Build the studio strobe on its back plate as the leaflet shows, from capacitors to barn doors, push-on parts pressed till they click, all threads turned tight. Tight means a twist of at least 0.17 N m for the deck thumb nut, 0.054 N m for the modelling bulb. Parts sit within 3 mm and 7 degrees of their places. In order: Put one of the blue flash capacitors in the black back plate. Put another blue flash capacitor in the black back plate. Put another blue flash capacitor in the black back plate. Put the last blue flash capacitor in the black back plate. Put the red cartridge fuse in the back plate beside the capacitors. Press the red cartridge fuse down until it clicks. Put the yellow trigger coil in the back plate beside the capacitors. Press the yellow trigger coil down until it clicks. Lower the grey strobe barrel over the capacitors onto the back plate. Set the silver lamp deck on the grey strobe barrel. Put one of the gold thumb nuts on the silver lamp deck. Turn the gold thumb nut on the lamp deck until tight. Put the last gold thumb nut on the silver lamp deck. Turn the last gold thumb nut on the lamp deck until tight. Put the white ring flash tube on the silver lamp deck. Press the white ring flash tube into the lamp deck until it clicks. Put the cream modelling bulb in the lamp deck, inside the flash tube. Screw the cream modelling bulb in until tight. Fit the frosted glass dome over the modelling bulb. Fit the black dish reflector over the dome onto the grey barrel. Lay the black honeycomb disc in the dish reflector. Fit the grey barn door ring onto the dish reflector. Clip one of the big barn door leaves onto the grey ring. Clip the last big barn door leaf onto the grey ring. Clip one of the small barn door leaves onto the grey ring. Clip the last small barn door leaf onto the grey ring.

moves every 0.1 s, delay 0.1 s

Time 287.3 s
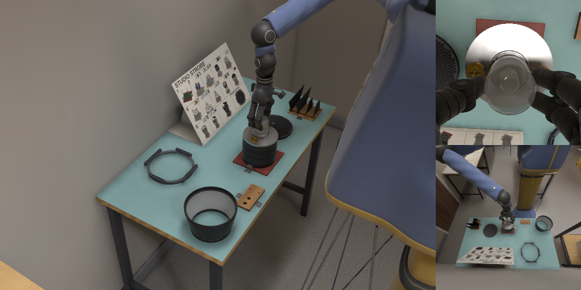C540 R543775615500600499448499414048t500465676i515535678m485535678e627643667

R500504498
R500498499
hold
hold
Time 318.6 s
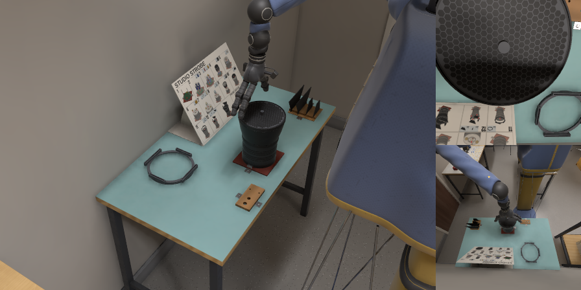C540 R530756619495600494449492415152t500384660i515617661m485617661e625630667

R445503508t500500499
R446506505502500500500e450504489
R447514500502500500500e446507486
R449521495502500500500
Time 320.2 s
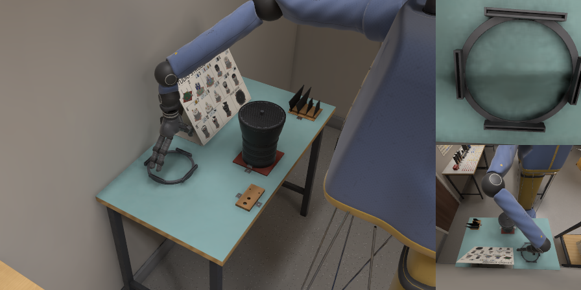C540 R456806601501600498448499415152t500381657i515618660m485618660e545662628

R496506496
hold
hold
hold
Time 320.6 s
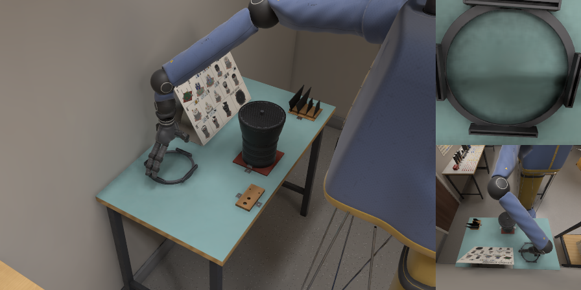C540 R453810598500600499448499414152t500381657i515618660m485618660e543665625

R501509499501500500500
R502519499
R502520499
R501515500
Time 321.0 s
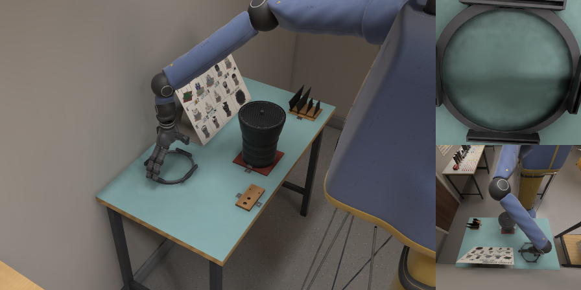C540 R453815598500600500448500414152t500381657i515618660m485618660e542669623

R501508499
hold
hold
hold
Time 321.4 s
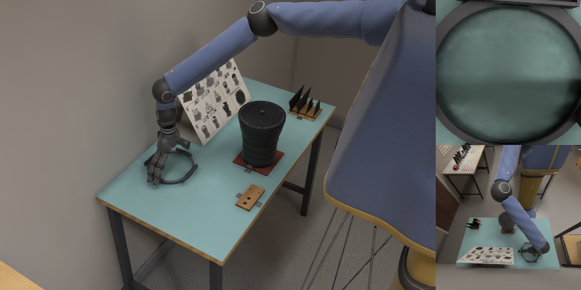C540 R454819599500600500448500414152t500381657i515618660m485618660e542672622

hold
Rt500505505i500494503m500494503
hold
hold
Rt500506505i500495503m500495503
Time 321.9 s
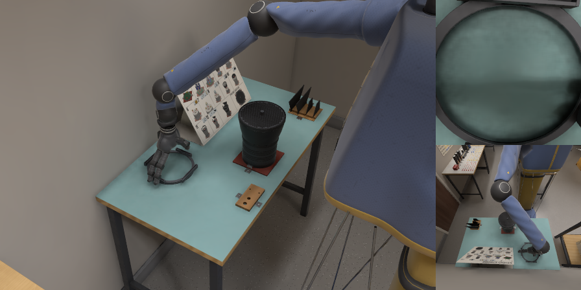C540 R454819599500600500448500415152t500385660i515614663m485614663e542672622

Rt500506505i500495504m500495504
Rt500506505
Rt500506504i500495504m500495504
Rt500506504i500494504m500494504
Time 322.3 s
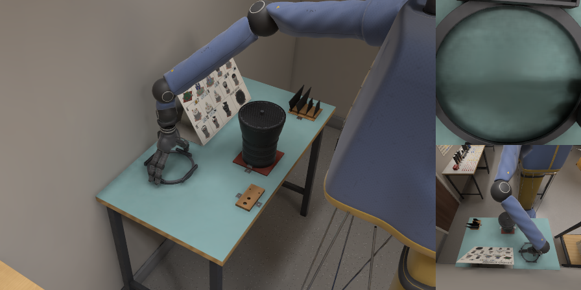C540 R454819599500600500448500414152t500391666i515609666m485609666e542672622

Rt500501500i500497502m500494504
Rt500511506i500491504m500491504
Rt500524511i500482508m500482508
Rt500535514i500474511m500474510
Ri500475510
hold
Ri500475510
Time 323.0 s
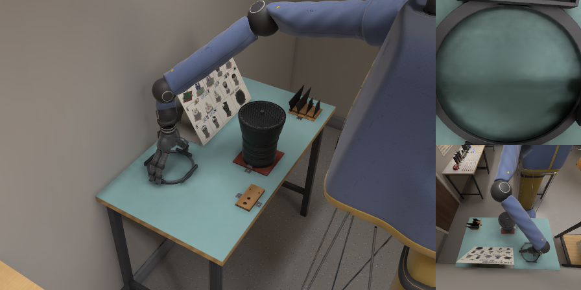C540 R454819599500600500448500414152t500395668i515605668m485605668e542671622

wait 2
R506486497
R512472496e508481515
R523458494
R533451490
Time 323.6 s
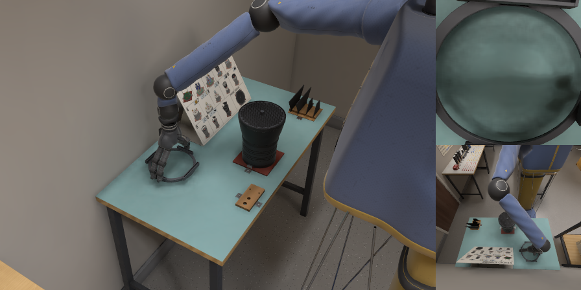C540 R456814598499600500448500415152t500395668i515605668m485605668e544667626

R537448490
R538448489e524470525
R538448489e526469524
R537448489e527472522
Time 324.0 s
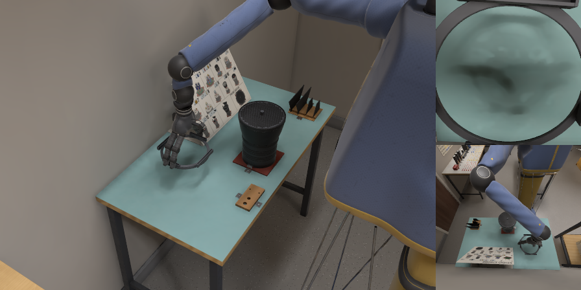C540 R472792594498600501448500414152t500395668i515605668m485605668e557653640

R537449489e527472520
R538449490e525471517
R542452494e530473518
R546455499
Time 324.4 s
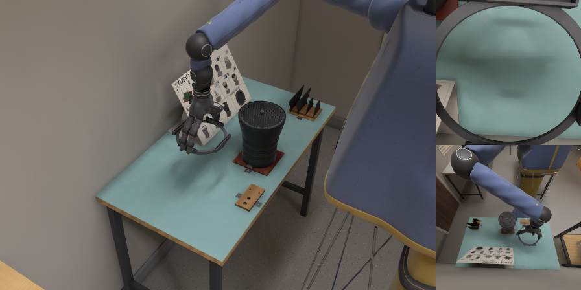C540 R488770591498600501448500414152t500395668i515605668m485605668e569640649

R551463507499499499500
R553471514
R555481522e559488521
R555489528500500499500e562491518
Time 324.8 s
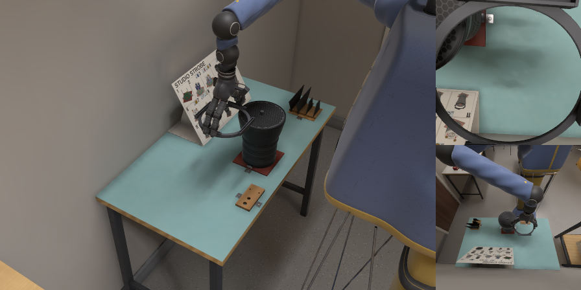C540 R510753594498600500449499414152t500395668i515605668m485605668e590631659

R554494531e567498516
R553500532e569502513
R545509527e557506508
R534516521e542511504
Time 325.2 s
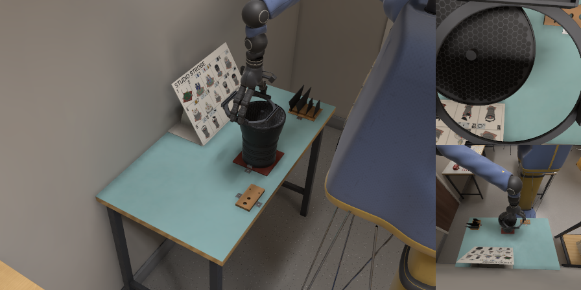C540 R531751606498600500449499414152t500395668i515605668m485605668e619629666

R520521512e523512502
R506519503e507510501
R500510499
R500503498
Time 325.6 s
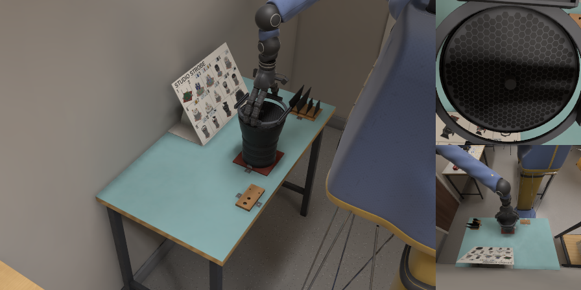C540 R544760615498600500449499414152t500395668i515605668m485605668e630633667

hold
hold
hold
R500498499
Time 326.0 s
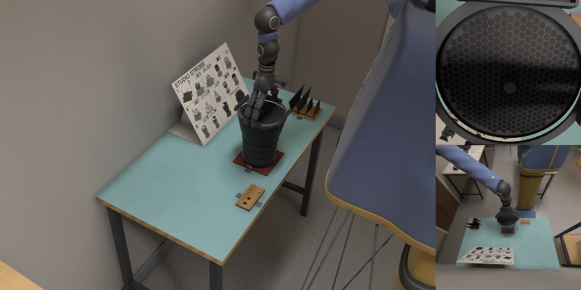C540 R544761615499600500449499414152t500395668i515605668m485605668e630633667

R500499499
R500501499
R501503498
R501504498
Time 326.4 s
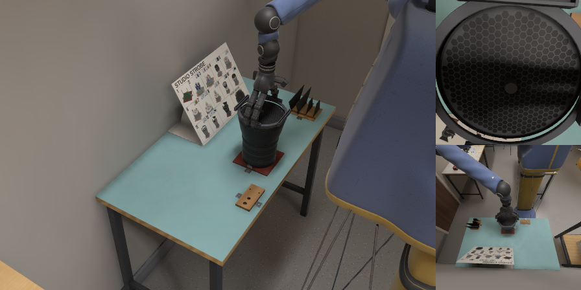C540 R544762615499600500449499414152t500395668i515605668m485605668e629634667

R501504498
R500504498
R501502499
R501497499
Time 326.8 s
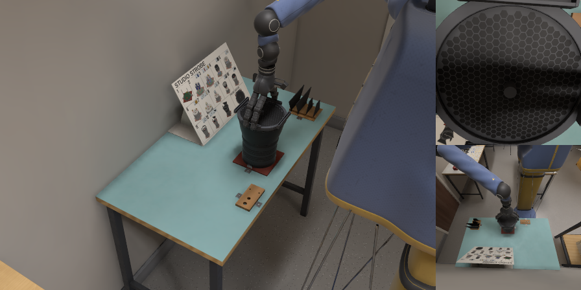C540 R544764615499600500449500414152t500395668i515605668m485605668e629635667

hold
Rt500532512i500473511m500474511
hold
hold
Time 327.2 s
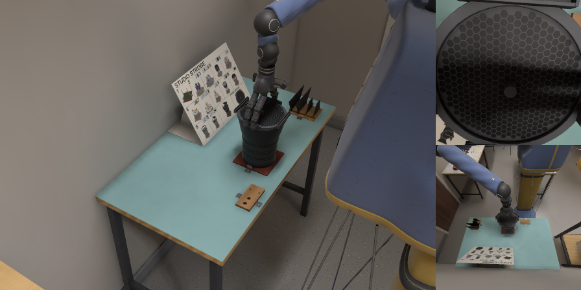C540 R544764615499600500449500414152t500395668i515605668m485605668e629635667

hold
R501500499
R501502499
R501503499
R501505499
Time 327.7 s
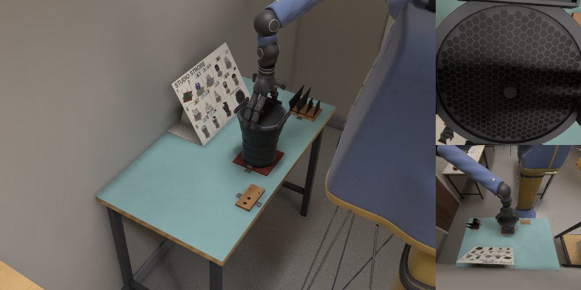C540 R544764615499600500449500414152t500395668i515605668m485605668e629635667

R501506499
R501508499
hold
hold
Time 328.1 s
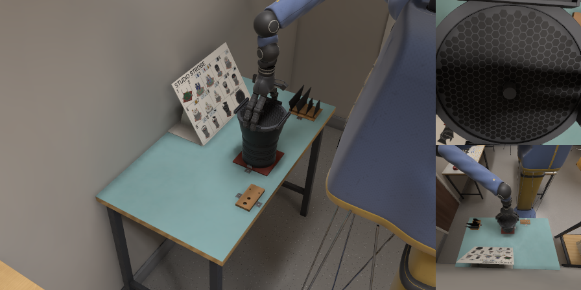C540 R544764615499600501449500414152t500395668i515606668m485606668e628635667

hold
R502502500t500516507i500487506m500487506
R502498500t500500501i500500501m500500501
R501497500t500498499i500501499m500501499
R501495499t500497497i500502498m500502498
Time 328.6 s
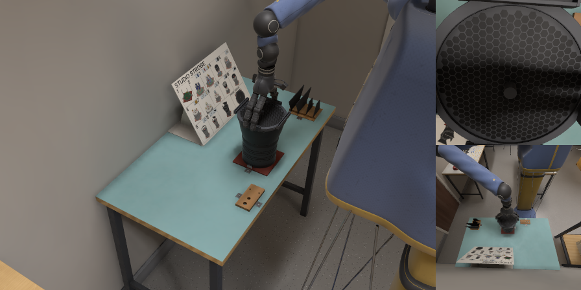C540 R544764615499600501449500414152t500395668i515607667m485607668e628635667

R501490498t500496496i500502497m500502497
R501486498t500491492i500508495m500508495
R501486498t500490492i500509495m500509495
R500489498
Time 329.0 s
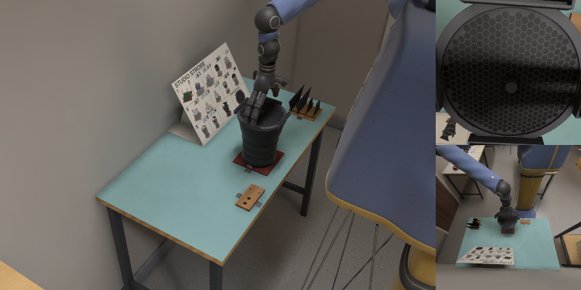C540 R544760615498600500449499414152t500388662i515612663m485612664e630634667

hold
Rm500501499
Rt500499499
hold
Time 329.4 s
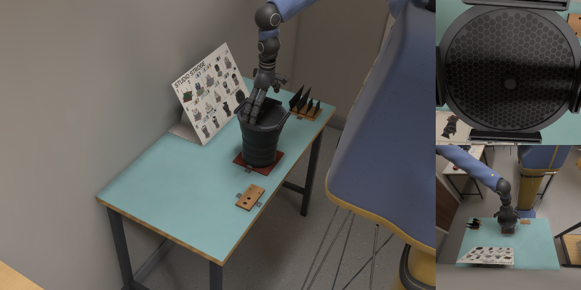C540 R544758615498600500449499414152t500383658i515617661m485617661e631633667

R502496499t500504504i500496502m500496502
R508489504500497500500t500511510i500488508m500487509
R516483512500492500500t500512510i500488508m500487509e528491501
R530487523499484500500t500513510i500489508m500489508e547493499
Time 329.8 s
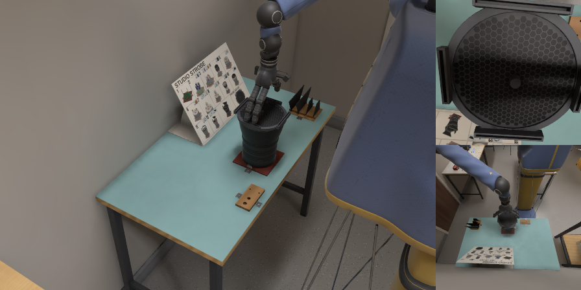C540 R546756617498600500452499412152t500388663i515611665m485611665e633632668

R542493533499477500500t500513509i500489508m500488508e564497497
R548498539499475500500t500512507i500487508m500487508e572502494
R547499541499474500500t500512506i500486507m500487507e566502490
R544504541499474500500t500510504i500486505m500487505e558504488
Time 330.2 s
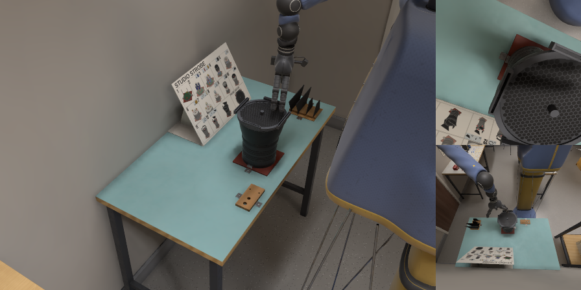C540 R562753630498600498480498402152t500402673i515600673m485599674e659630666

R540506543500474500500i500489502m500488502
R535512546500474499500t500504501i500489501m500489501
R529519548500474499500t500503500i500487500m500488500
R522525550500475499500t500505500i500487500m500489500
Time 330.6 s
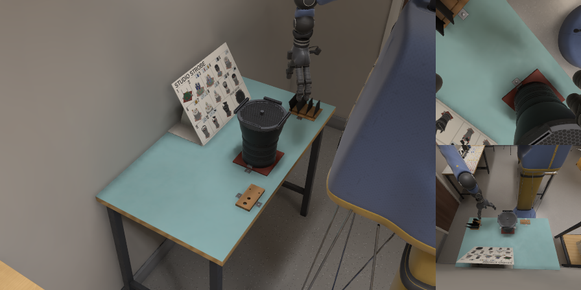C540 R581758654500600495526495404147t500412677i515582678m485581678e681632661

R516529550500477499500t500510500i500488500m500489500e497503501
R510533550501478500500t500511500i500488500m500489500e486502505
R506534549501479500500t500510499i500487500m500489499
R505534549501479500500t500508499i500488500m500489500
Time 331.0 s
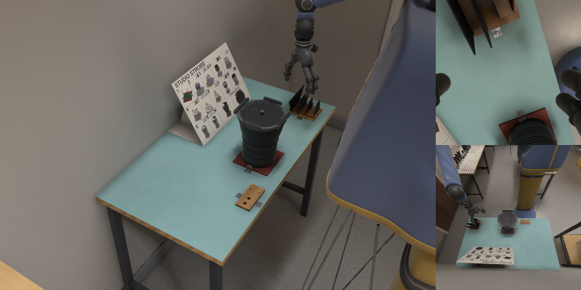C540 R588773677503600494558493419122t500423677i515567678m485568678e680634661

R505534548501479500500t500508500i500488500m500488500
R505531544502481500500t500509500i500488500m500487500
R504527538502484500500t500510500i500488500m500488500
R503520528502488500500t500511500i500488500m500488500
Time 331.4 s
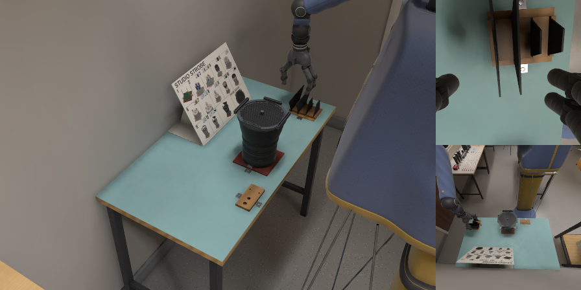C540 R590788698505600494580492440098t500433677i515552678m485553678e669637664

R501513518502492500500t500511500i500488500m500488500
R500505508502496500500t500510500i500488500m500488500
Rt500510500i500488500m500488500
Rt500511500i500488500m500488500
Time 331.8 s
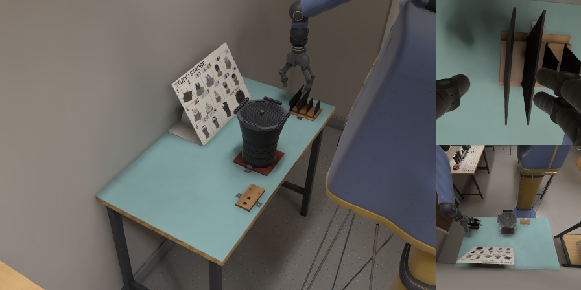C540 R591793705506600496585493449071t500445677i515538678m485540678e662640665

Rt500512500i500488500m500488500
Rt500512500i500488500m500488500
Rt500512500i500488500m500488500
Rt500512500i500490500m500488500
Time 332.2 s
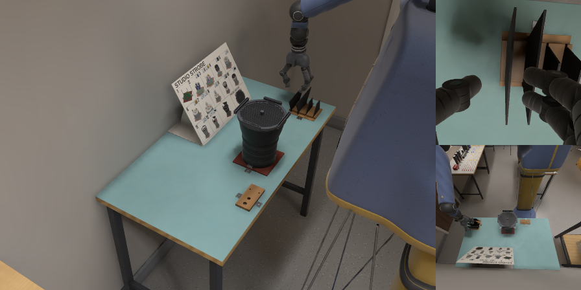C540 R590793705506600496585493448044t500459677i515525678m485526678e662640665

Rt500512500i500495500m500495500
Rt500512500i500496500m500495500
Rt500512500i500498500
Rt500503500
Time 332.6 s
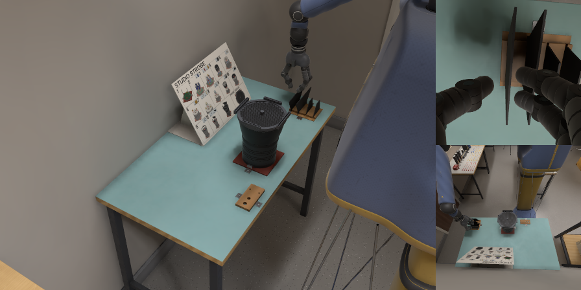C540 R590793705506600496585493448024t500472677i515518678m485518678e662640665

Rt500509496i500491497m500491497
Rt500505500i500499500m500499500
Rt500509497i500495498m500494498
Rt500497502i500504501m500504501
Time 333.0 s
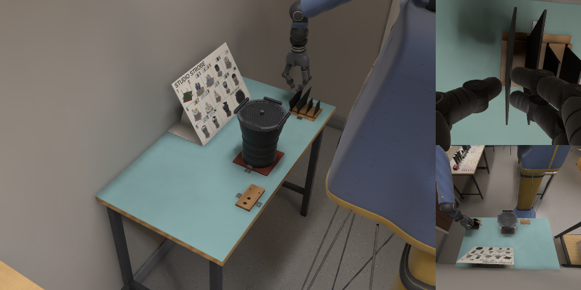C540 R590793705506600496585493448008t500482675i515512677m485512677e662640665

Rt500500501
hold
R502505499i500502501
R505515501
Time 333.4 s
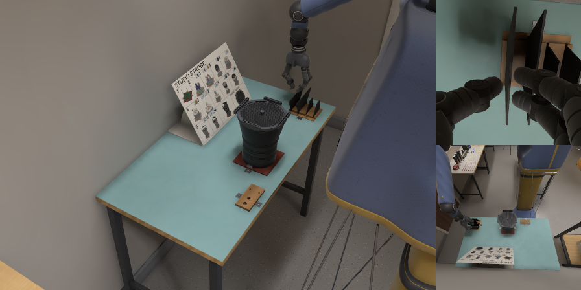C540 R590793705506600496585493448011t500482676i515515677m485515678e662640665

R506519501e492515500
R503516500
R501509498
R500501499
